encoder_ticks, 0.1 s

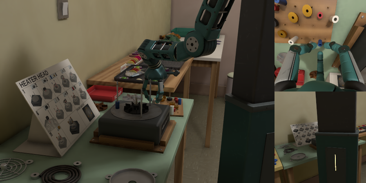R joints -22 14 71 -40 -79 -96, 471 80 66, 0 0 -100, -56 83 0, 24, tips 0 -21 152, 18 10 152, -18 10 152. Torso joints 839. Base. Camera -746 639 517, 89 -35 -30, -36 -93 1
1802,2212,2856,1593,1155,951,24,0,-21,152,18,10,152,-18,10,152,839,0,0,2048

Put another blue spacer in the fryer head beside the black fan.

1802,2223,2795,1586,1193,984,25,0,-20,152,18,10,152,-17,10,152,839,0,0,2048
